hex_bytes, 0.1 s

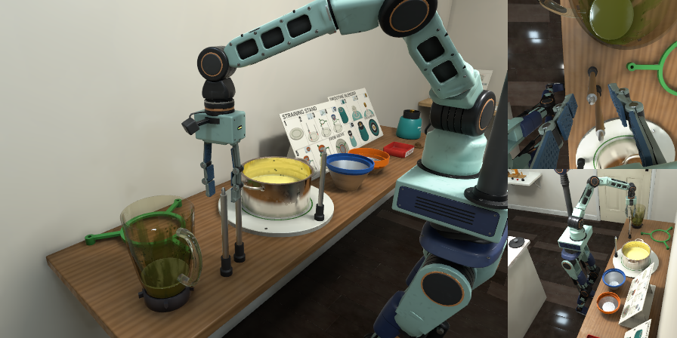R -72 342 722, 0 100 -1, -90 1 44, 55. Base. Camera 564, 0 37 93, 100 0 0

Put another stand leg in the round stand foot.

8007FE8E68008008009A9800800800
